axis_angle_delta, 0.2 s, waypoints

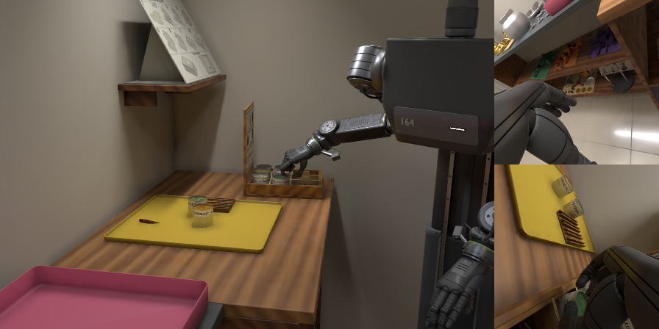R -43 -591 68, 10 -38 -92, 95 -24 21, 10, tips 14 23 91, 14 55 92, 5 37 62, -8 33 55, -18 33 48. L 266 150 4, 0 0 -100, -98 18 0, 81, tips 13 10 103, 18 -89 104, 3 -90 105, -11 -90 102, -24 -88 86. Base. Camera 1141 583 521, -63 -74 -24, -76 65 0

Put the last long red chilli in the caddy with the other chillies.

right position: 7.2 -1.2 0.5; rotation: 0.07 0.43 0.90 6.7; gripper: 1.0; thumb: 0.0 -0.1 0.0; index: 0.0 0.0 0.0; middle: 0.0 0.0 0.0; ring: 0.0 0.0 0.0; little: 0.0 0.0 0.1
left position: 0.0 0.0 0.0
base: 0.0 0.0 0.0
